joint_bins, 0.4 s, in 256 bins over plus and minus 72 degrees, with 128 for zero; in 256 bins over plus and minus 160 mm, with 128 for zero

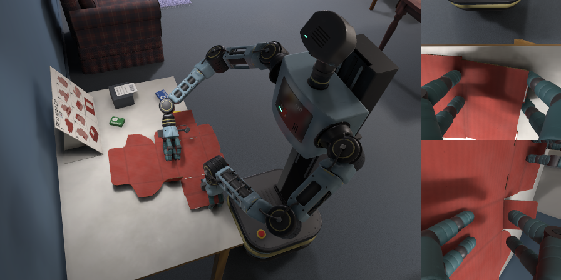R joints 45 52 -72 74 132 -51 -106, 501 -176 678, 13 81 -58, -11 59 80, 39, tips 18 -27 131, 19 28 131, -19 27 131, -19 -27 131. L joints 56 24 -86 96 58 -82 -18, 400 40 653, 0 -2 -100, 2 100 -2, 71, tips 18 44 132, 19 -43 131, -19 -42 131, -19 43 131. Torso joints 580. Base. Camera 679 622 1839, -25 -57 -79, -94 34 5

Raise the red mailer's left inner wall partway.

128 129 128 129 128 128 128 94 128 128 128 128 128 128 128 128 128 128 128 128 133 131 133 138 134 118 131 153 128 127 128 128 128 128 128 127 128 128 128 128 128 128 128 128
